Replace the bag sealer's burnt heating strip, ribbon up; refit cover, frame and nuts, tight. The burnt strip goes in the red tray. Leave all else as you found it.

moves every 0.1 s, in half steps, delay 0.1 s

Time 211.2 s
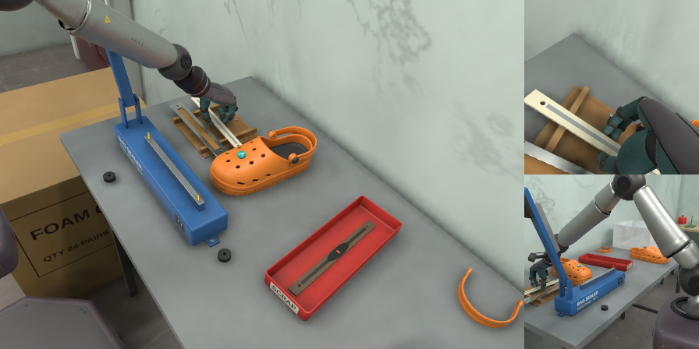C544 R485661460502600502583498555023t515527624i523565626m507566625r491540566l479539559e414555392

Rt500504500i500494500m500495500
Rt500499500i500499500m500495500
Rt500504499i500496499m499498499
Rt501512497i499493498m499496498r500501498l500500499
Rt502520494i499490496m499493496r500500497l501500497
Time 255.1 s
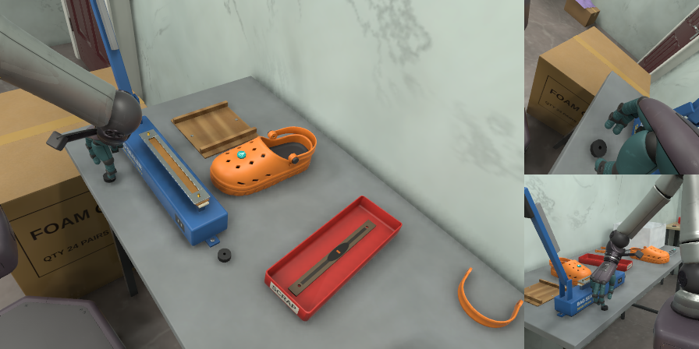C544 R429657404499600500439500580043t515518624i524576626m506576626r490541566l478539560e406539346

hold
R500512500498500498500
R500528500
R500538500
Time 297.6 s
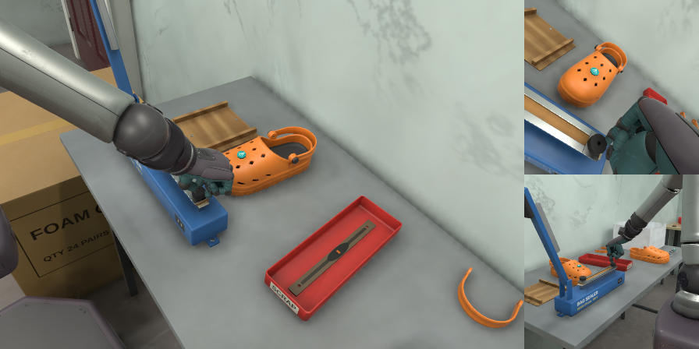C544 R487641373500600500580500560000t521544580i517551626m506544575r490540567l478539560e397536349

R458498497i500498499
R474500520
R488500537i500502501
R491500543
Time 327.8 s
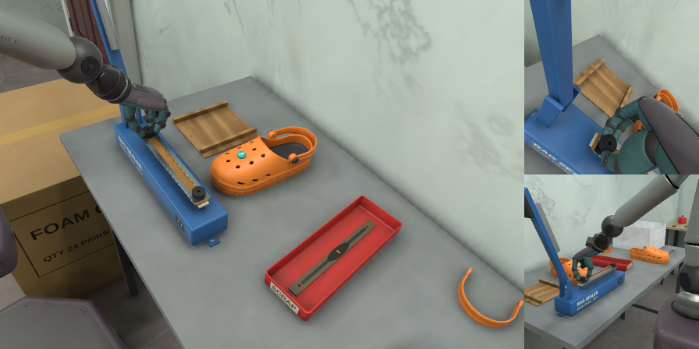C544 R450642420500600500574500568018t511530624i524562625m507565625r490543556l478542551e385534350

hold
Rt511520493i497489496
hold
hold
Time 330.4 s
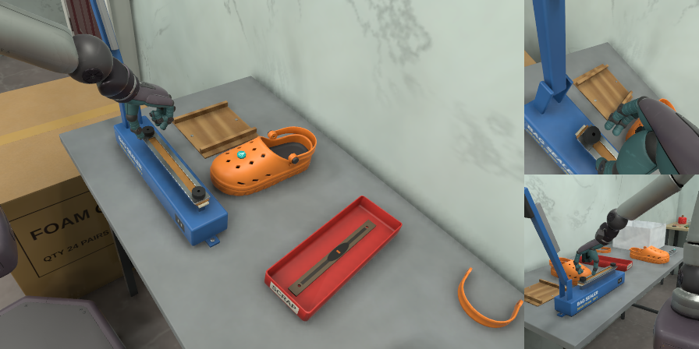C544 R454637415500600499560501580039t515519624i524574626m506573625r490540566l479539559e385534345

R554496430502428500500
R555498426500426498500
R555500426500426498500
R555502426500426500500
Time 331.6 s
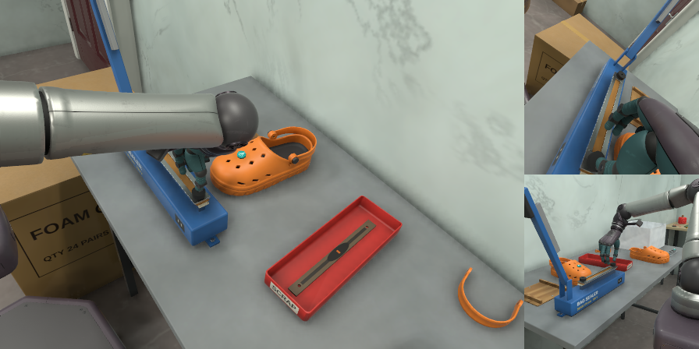C544 R481637379500600501443500582039t515519624i524574626m506573625r490540566l479539559e428561314

R506526491
hold
hold
hold
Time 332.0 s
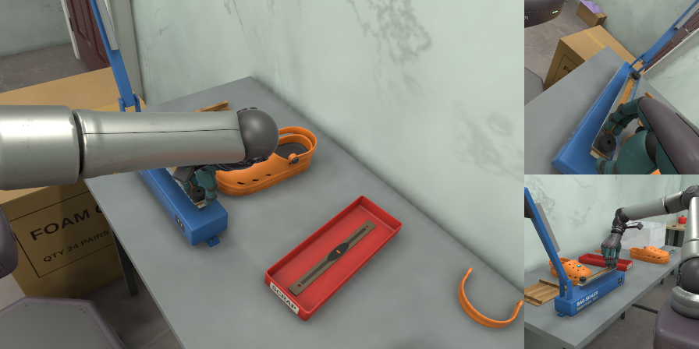C544 R483642376499600501433499574039t515519624i524574626m506573625r490540566l479539559e433566313

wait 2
R496498501
hold
R495498503
R496498501
hold
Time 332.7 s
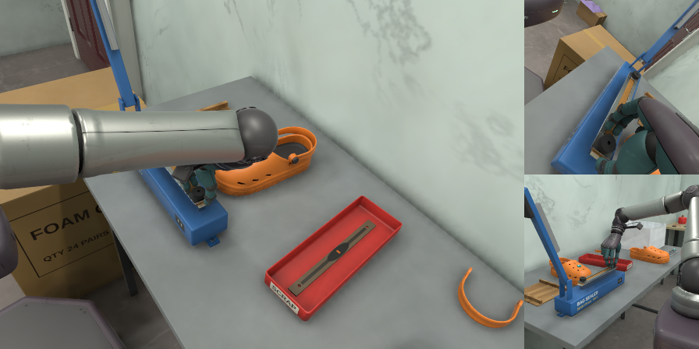C544 R483642376499600500433499574039t515519624i524574626m506573625r490540566l479539559e433566314

hold
Rt500502500i500497500m500498500
Rt500505500i500494500m500495500
hold
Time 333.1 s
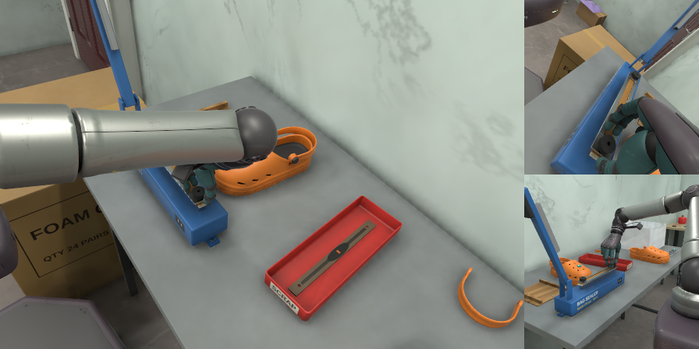C544 R483641377499600500433499574037t515520624i524572626m506572625r490540566l479539559e433566314

Rt500504500i500494500m500495500
Rt500504500i500494500m500495500
Rt500504500i500494500m500495500
Rt500504500i500494500m500495500
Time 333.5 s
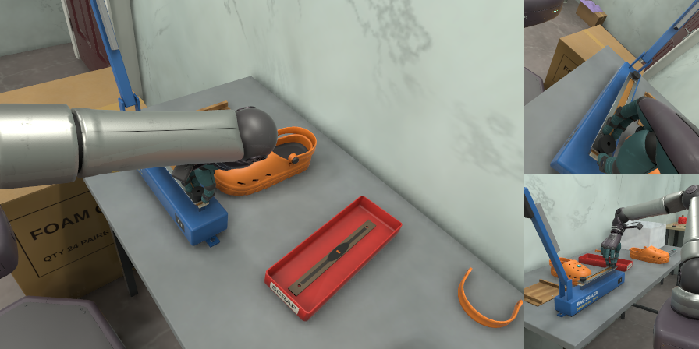C544 R483641377499600500433499574024t515526624i524564626m506566625r490540566l479539559e433566314

Rt500499500i500498500m500495500
Rt500501500i500498499m500499500
Rt501509498i499494498m500497498r500501499l500500499
Rt502517496i499492497m500495497r500500497l500500497
Rt501515496
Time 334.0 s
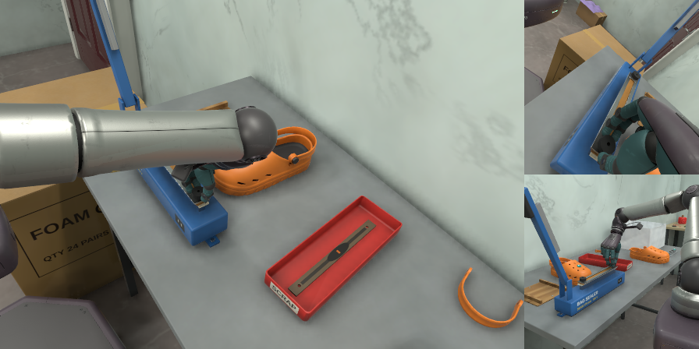C544 R483641377499600500433499574020t515527624i524562626m506563625r490540566l479539559e433566314

Ri498491498m500494498r500500497l501500497
R498498500500508498500r500500497
R498498500500518498500r500500497l501500498
R498498500500538500500r500500497l500500498
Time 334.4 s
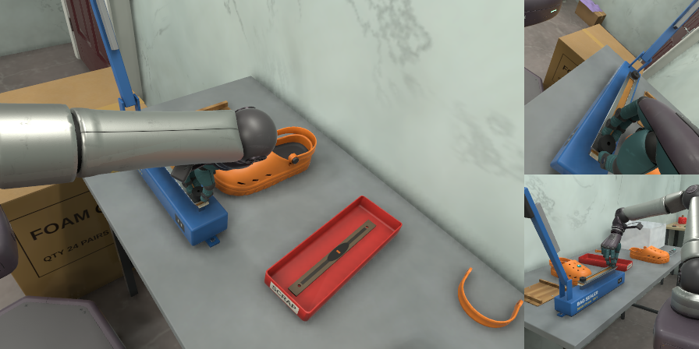C544 R483642377500600500435500576019t515528624i524562626m507563625r490540562l479540556e433565314

R498500500500556500500t502515496m499493497r500500497l500500498
R500500500500570500500l500500498
R500498500500576500500t504518495i498490496m499492497r500501498l500501498
R500498498500578500500i498489496
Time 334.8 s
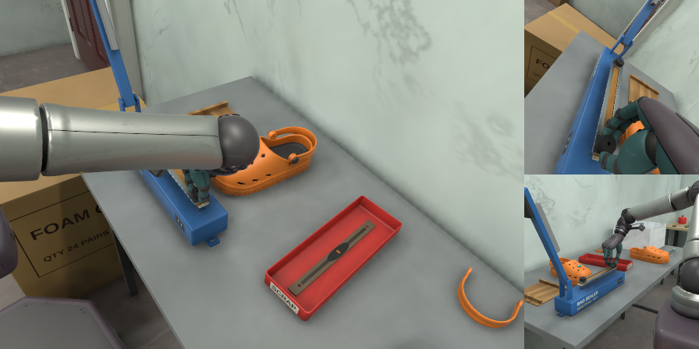C544 R483642377500600500462500592019t513528624i524561626m506562625r491540559l479540553e427561312

R500498498500578500500t504520494m500491496r499501499l500501499
R500498498500580498500r499501499l500501499
R500498498500580498500t505520494
R500498498500580498500r500501499l500501499
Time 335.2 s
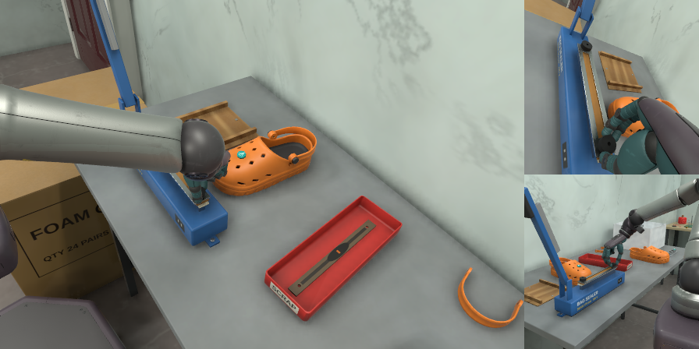C544 R483642377500600500507500600018t513528624i524561626m506562625r490541557l478541551e416552312

R500498498500578500500
R501498496500578500500
R501498496498576500500t507520494r500502499
R501498496498568498500
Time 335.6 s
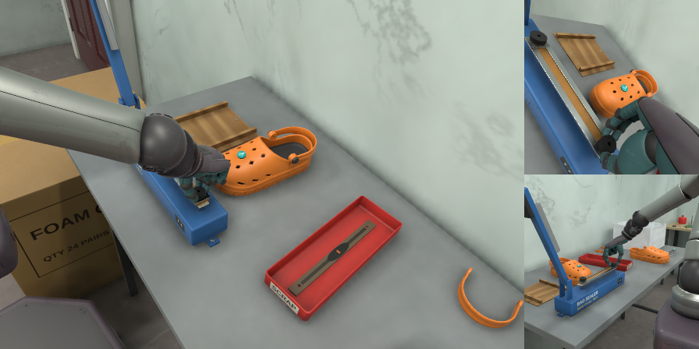C544 R483642377499600501550500586018t512529624i524561626m507563625r490542556l478542551e405544320

R501498496498554498500
R501498496500534498500
R501498496500518500500t509519494m499489496
hold
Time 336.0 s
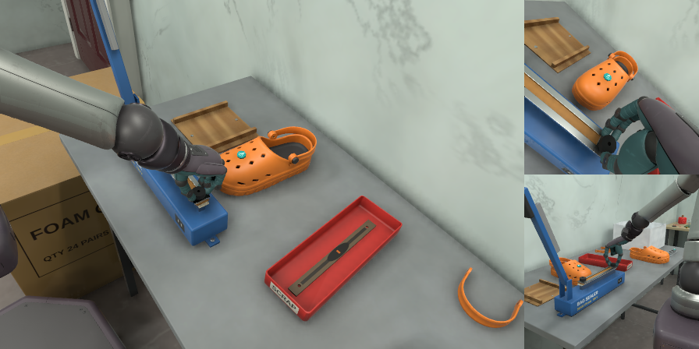C544 R483642377500600500573500568018t511529624i524561626m507563625r490543556l478542551e398538330

hold
Rt510519494i497489496
hold
Rt507513497i498493498m499493497
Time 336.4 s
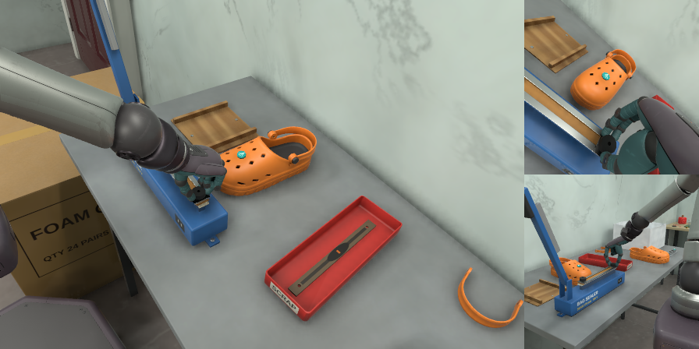C544 R483642377500600500574500567018t512529624i524561626m507563625r490543556l478542551e398538331

Rt501503499i500498499m500498499
Rt499498500i500501500m500502500
Rt500496500i500503500m500504500
Rt501494500i500508500m500506500r500499501l500500501
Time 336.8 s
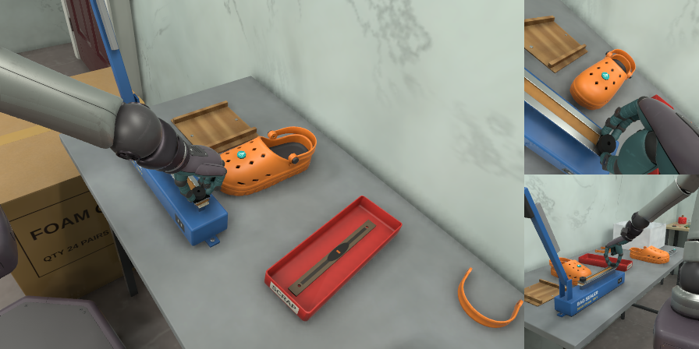C544 R483641376500600500575500566022t511527624i525564626m507565626r490543556l478542551e398538331

Rt502482500i501521499m500517500r500498504l500498504
Rt502473500i498532498m500527500l500499503
Rt502474500i498528499m500527499r500498506l501498505
Ri498515500r500500504l500500503
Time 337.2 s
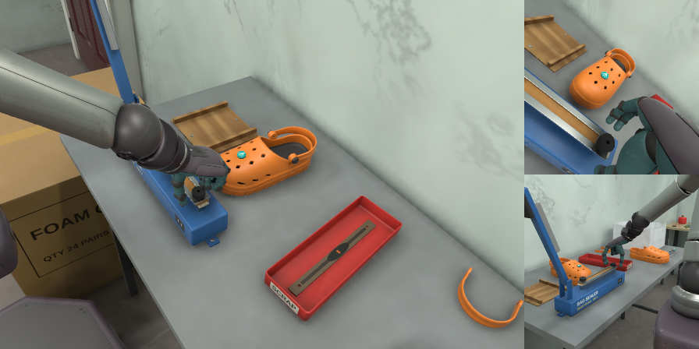C544 R483641376500600500575500567069t513505625i525591625m507588626r490541559l478541554e398538331

Rt501493500m500507500r500500504l500500503
Rr500500502l500500502
Rr500500502
R498494500r500500502
R498480502l501500501
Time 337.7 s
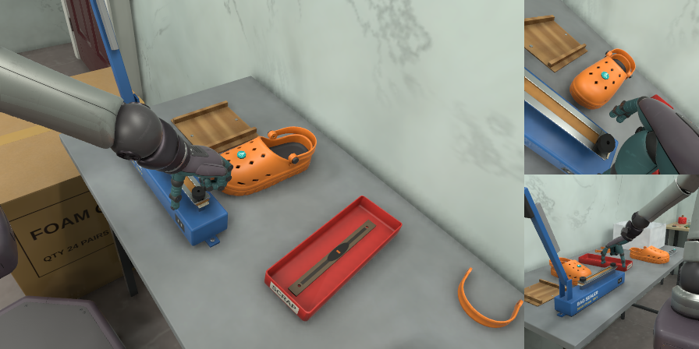C544 R483641376500600500575500567090t515494624i523600626m507599626r490541564l478540558e398538331

R497458504r500499501
R494430513
R492408525500502500500l500499501
R488400547500506500500
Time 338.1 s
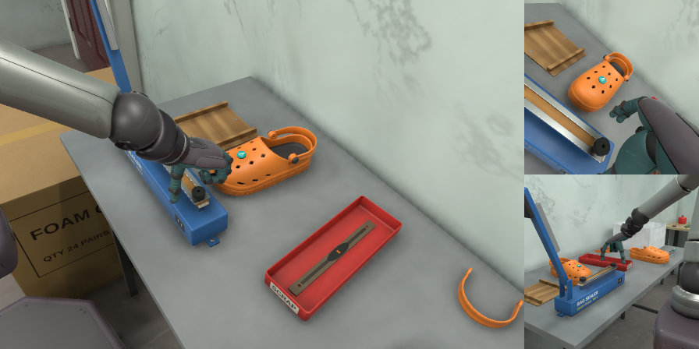C544 R483636377500600500574500567090t515494624i523600626m507599626r490540566l479540559e394536333

R485402564500508500500
R483410576500510500500
R483418576500510500500
R486434562500508500500
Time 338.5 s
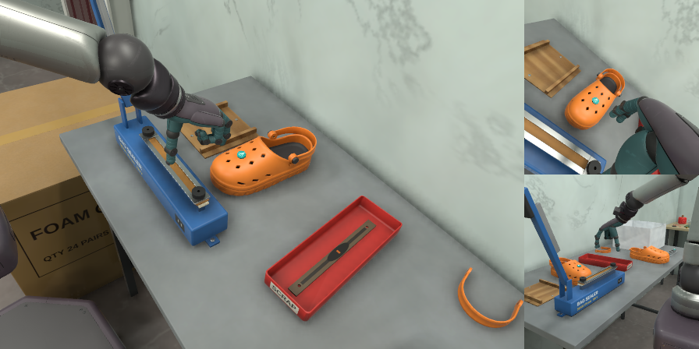C544 R481619386500600500577500564090t515494624i523600626m507599626r490540566l479539560e384534343

R489454545500506500500
R494476523
hold
hold
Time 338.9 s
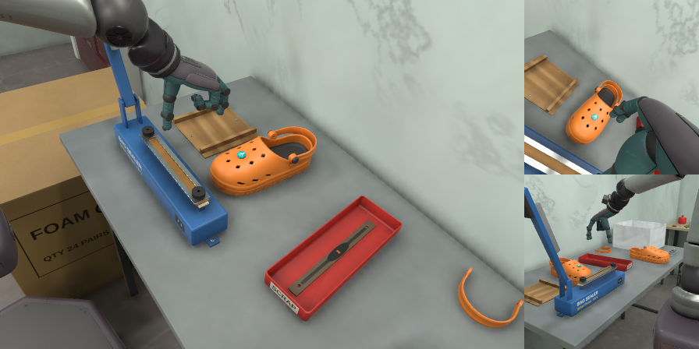C544 R479610395500600500580500560090t515494624i523600626m507599626r490540566l479539560e380533347

hold
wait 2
R501500496
hold
hold
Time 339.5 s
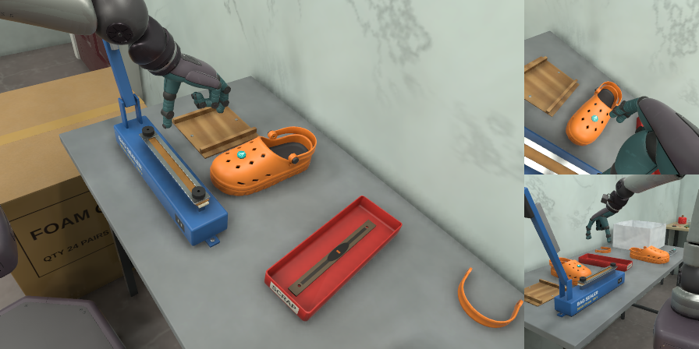C544 R479610396500600500580500560090t515494624i523600626m507599626r490540566l479539560e380533347

hold
hold
hold
hold
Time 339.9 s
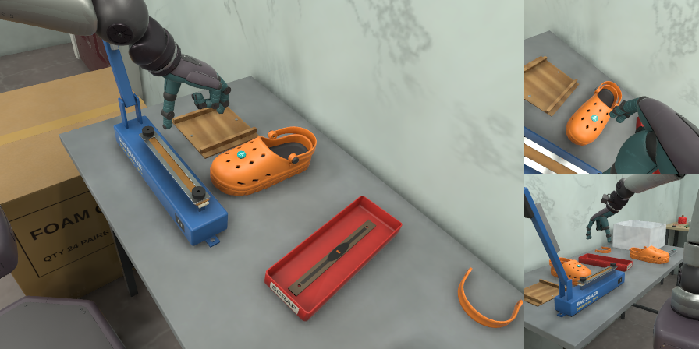C544 R479610395500600500580500560090t515494624i523600626m507599626r490540566l479539560e380533347

hold
hold
hold
hold
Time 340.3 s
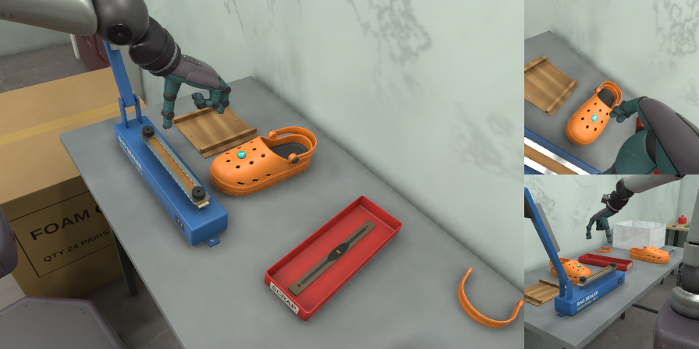C544 R479610395500600500580500560090t515494624i523600626m507599626r490540566l479539560e380533347

done
